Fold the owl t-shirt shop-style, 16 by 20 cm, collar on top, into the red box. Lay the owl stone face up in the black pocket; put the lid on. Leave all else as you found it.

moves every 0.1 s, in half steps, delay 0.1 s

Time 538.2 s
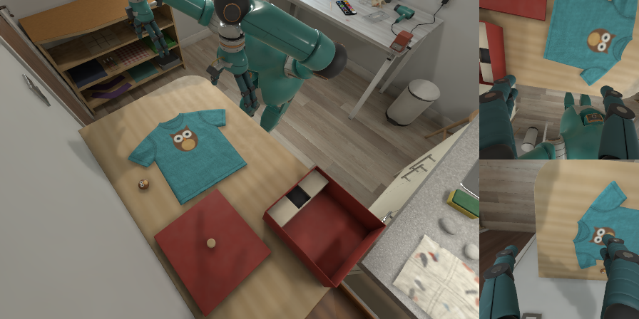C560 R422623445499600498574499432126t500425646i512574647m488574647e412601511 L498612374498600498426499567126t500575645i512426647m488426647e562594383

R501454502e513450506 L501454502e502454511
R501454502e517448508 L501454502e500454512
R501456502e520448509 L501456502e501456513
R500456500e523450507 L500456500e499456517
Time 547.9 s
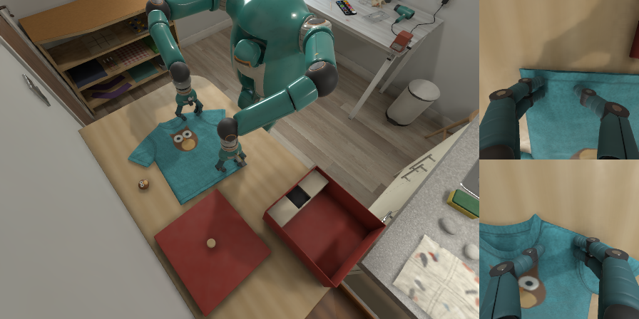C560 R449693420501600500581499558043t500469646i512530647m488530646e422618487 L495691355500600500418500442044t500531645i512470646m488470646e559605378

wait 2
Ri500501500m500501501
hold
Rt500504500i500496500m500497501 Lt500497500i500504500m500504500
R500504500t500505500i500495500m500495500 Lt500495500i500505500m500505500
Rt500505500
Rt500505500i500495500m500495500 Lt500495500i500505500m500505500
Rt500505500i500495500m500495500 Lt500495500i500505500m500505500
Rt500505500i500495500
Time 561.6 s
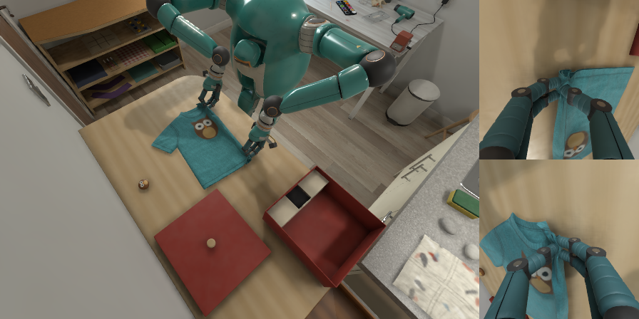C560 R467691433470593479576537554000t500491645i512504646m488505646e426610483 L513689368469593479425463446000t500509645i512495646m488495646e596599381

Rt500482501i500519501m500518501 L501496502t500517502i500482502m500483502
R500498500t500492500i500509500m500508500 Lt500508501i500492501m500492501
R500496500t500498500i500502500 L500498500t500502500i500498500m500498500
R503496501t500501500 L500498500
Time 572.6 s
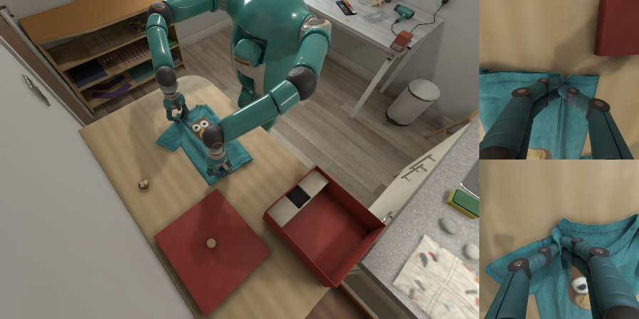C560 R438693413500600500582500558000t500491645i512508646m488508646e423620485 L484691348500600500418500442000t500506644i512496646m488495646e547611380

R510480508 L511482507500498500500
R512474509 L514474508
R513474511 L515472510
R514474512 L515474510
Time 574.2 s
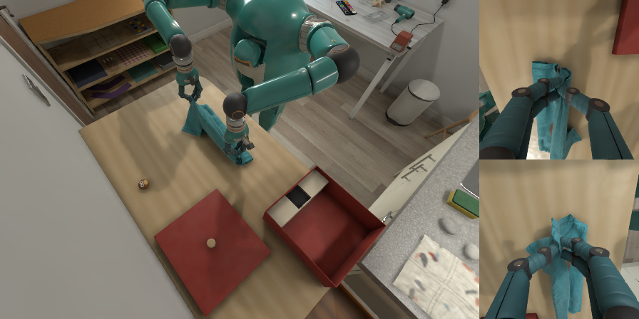C560 R454670425500600500582500558000t500491645i512508646m488508646e420606492 L501669360500600500419500442000t500506644i512496646m488495646e570594380

R525474518 L525474518
R525474518 L525474518
R525476518 L525476518
R524478516 L525478518
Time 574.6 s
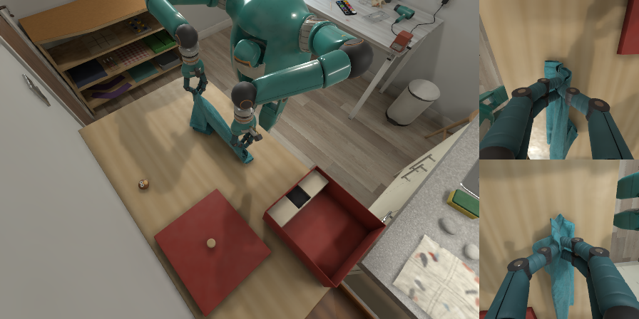C560 R460665429500600500582500558000t500491645i512508646m488508646e421602493 L507663364500600500419500442000t500506644i512496646m488495646e577590381

R523478514 L524478516e524484509
R521480515 L521478515
R521482515 L520482514
R520482514 L519482512
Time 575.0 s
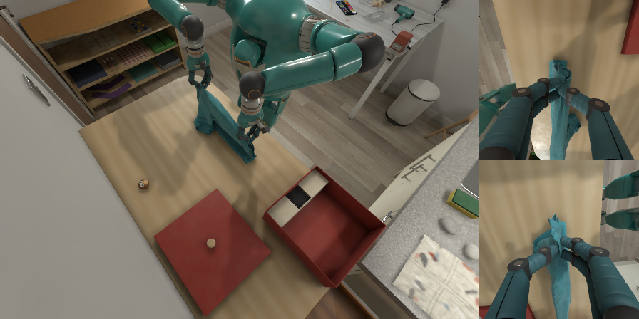C560 R465660433500600500582500558000t500491645i512508646m488508646e421599493 L512658367500600500419500442000t500506644i512496646m488495646e583587383

R517484513 L516484511
R516488511 L516488511
R509494506 L509492506
hold
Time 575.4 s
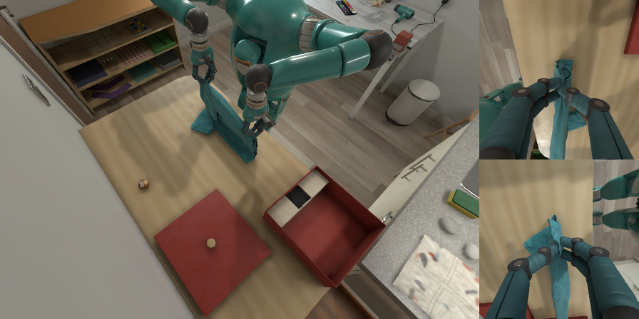C560 R469656436500600500582500558000t500491645i512508646m488508646e422597494 L516655370500600500419500442000t500506644i512496646m488495646e588586384

L500500500
hold
hold
hold
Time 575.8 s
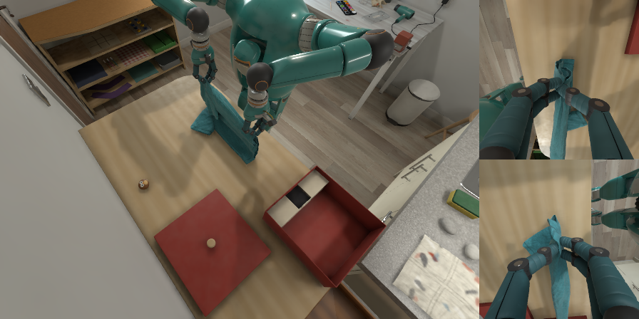C560 R469656436500600501582499558000t500491645i512508646m488508646e422597494 L516655370500600500419500442000t500506644i512496646m488495646e588586384

R500500500
hold
hold
hold
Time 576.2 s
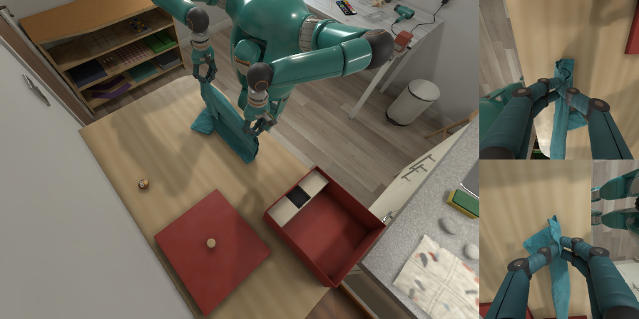C560 R469656436500600501582499558000t500491645i512508646m488508646e422597494 L516654370500600500419500442000t500506644i512496646m488495646e588586384

hold
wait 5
R495506496 L495506496
R490510492502500499500 L489512493501500497500
R485514490 L485514490502500496500
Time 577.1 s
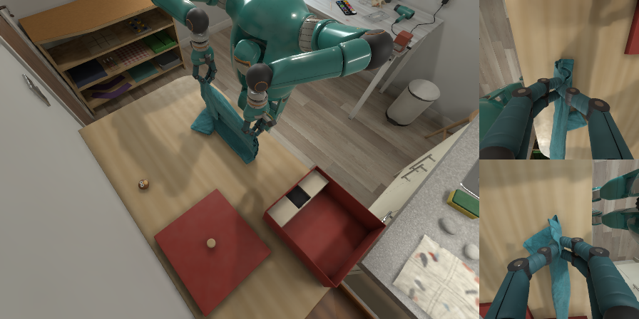C560 R469657436500600501582499558000t500491645i512508646m488508646e422597494 L516655370500600500419500442000t500506644i512496646m488495646e588587384

R484516489501500497500 L484514489502500496500
R484516489502500496500 L484516489
R484516489502500496500 L483518487501500497500
R483518487502500496500 L483518487502500496500
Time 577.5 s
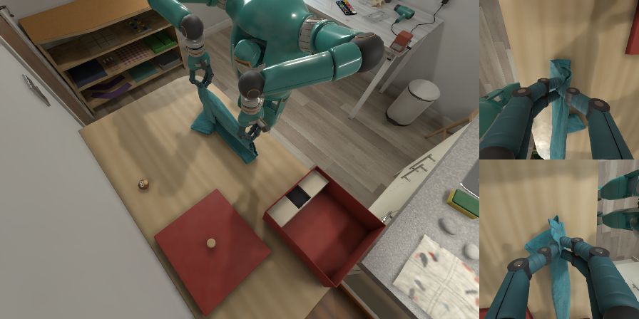C560 R465660433503600503581496558000t500491645i512508646m488508646e421600493 L512659368503600502419503442000t500506644i512496646m488495646e582588383

R480520486502500496500 L481520488502500496500
R480520486502500496500 L480520486502500496500
R480520486 L479522485502500496500
R479522485502500496500 L479524485502500496500
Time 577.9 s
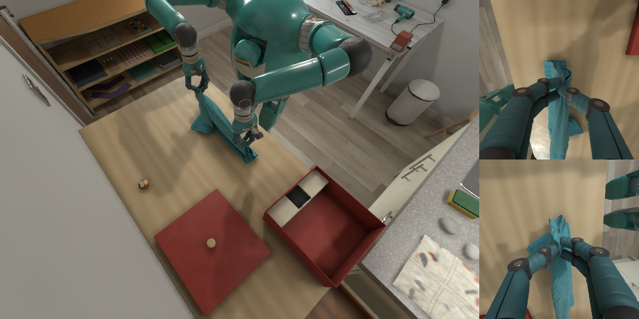C560 R461664430505600504581493558000t500491645i512508646m488508646e420603492 L508663365506600504419507442000t500506644i512496646m488495646e576590381

R479524485502500496500t500526485 L478524487502500496500
R479524485502500496500 L477524486502500496500
R479524485504500495500 L479524485504500495500
R477524486504500495500 L479526485504500495500
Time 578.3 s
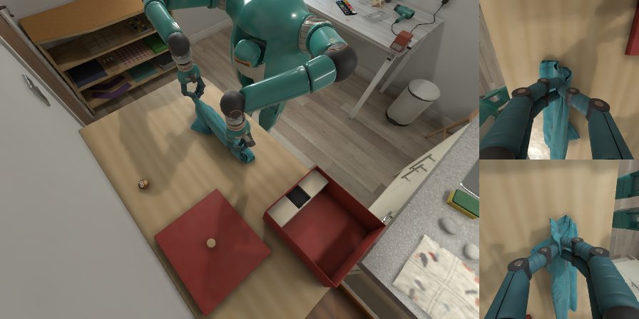C560 R457670427508599506581490558000t500492645i512508646m488508646e420607491 L503668361509599506419511442000t500506644i512496646m488495646e568593380

R477526486502500496500 L479526485502500496500
R477526486501500495500 L479526485502500496500
R479524485503500493500 L479526485504500495500
R479524485504500495500 L479526485504500495500
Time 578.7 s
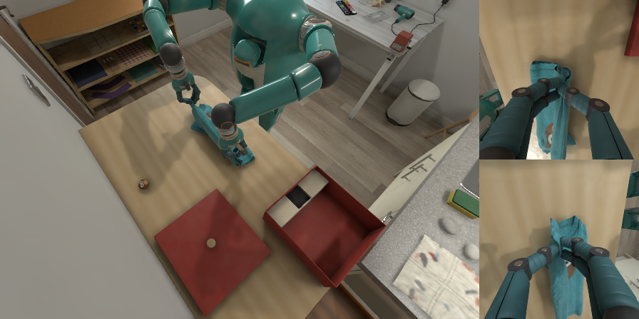C560 R452675423513599508580485557000t500492645i512508646m488508646e421612490 L499674358513599509420516443000t500506644i512496646m488495646e559598379

R480526486502500496500 L480526486502500496500
R481526488502500496500 L481524488502500496500
R481524488502500496500 L481524488501500495500
R483524487502500496500 L483524487501500495500
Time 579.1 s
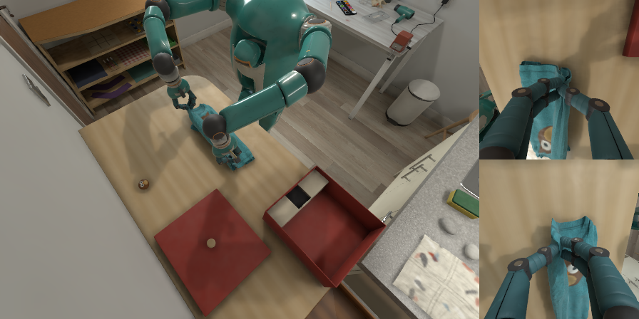C560 R448681420516598511580481557000t500492645i512508646m488508647e422616487 L494679355516598512420520443000t500506644i512496646m488495646e551604380

R486522488502500496500 L484524489502500496500
R487522489503500498500 L487524489
R488522491503500498500 L488522491501500497500
R486520492501500497500 L488522491502500496500
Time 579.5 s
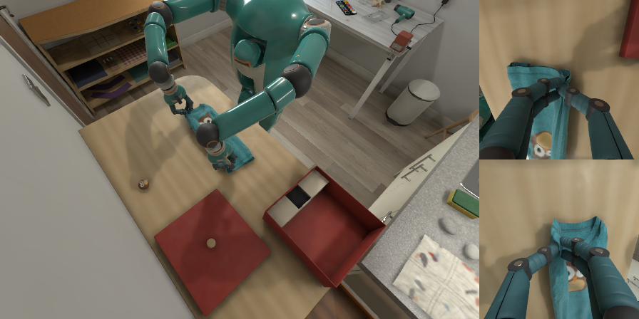C560 R444686418518597513579477557000t500492645i512508646m488508647e424620484 L491684352519597513421523443000t500506644i512496646m488495646e543610381

R489520493501500497500 L488520491
R489518493 L489518493501500497500
R491516494502500499500 L491516494501500497500
R495510496
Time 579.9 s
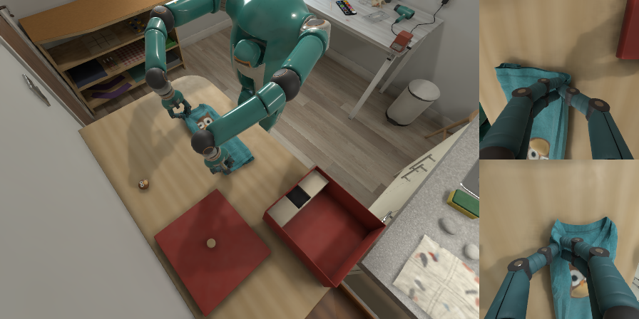C560 R442690416520597514579475556000t500492645i512508647m488508647e425623482 L488688351521597514421525444000t500506644i512496646m488495646e537616384

hold
L500500500
hold
hold
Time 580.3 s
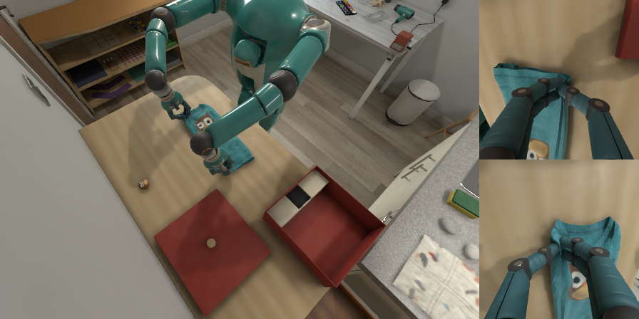C560 R442691416520597515579475556000t500492645i512508647m488508647e426624482 L488689351521597515421526444000t500506644i512496646m488495646e535618384

hold
R497498499502500499500t500522487i500482491m500483491 L499498498t500480488i500515492m500515492
Rt500507494i500496496m500496496 L499496498t500495496i500501497m500502497
R499498498t500489499i500511499m500511499 L497496499t500513500i500485500m500486500
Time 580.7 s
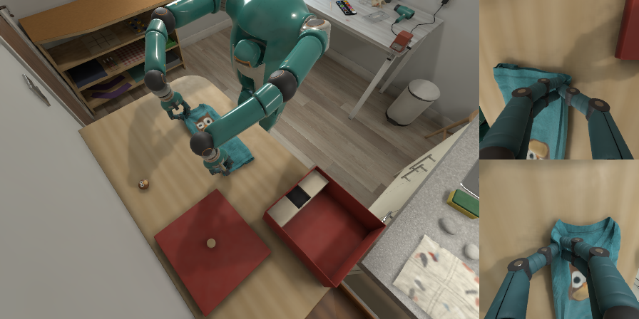C560 R441690416521597515579474556000t500492645i512508647m488508646e426624481 L488689350521597515421526444000t500506644i512496646m488495646e535618385

R499498498t500482500i500517500m500516500 Lt500520501i500479501m500481501
R497496499t500480502i500519502m500518502 L497498499t500522502i500479501m500479501
R497496499t500488501i500511501m500511501 L497498499t500512501i500488501m500488501
R496498498499502498500t500496500i500504500m500504500 L497496499t500504500i500496500m500496500
